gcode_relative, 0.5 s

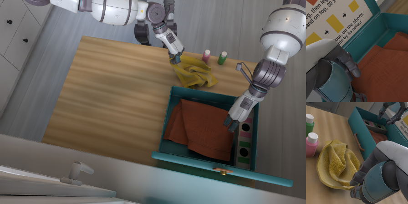R 576 96 865, 1 0 -100, 78 63 1, 0, tips 20 47 154, 30 65 156, 6 66 154. L 905 327 906, 1 0 -100, -85 53 -1, 39, tips 21 -28 153, 30 -88 154, 6 -88 154. Camera 1217 38 1873, -37 -4 -93, 0 100 -4

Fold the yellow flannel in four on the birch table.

T1 G91 G1 X18.9 Y-43.9 Z32.6 A0.0 B0.0 C-4.8 S0.0
T2 G91 G1 X0.0 Y0.0 Z0.0 A0.0 B0.0 C0.0 S38.7
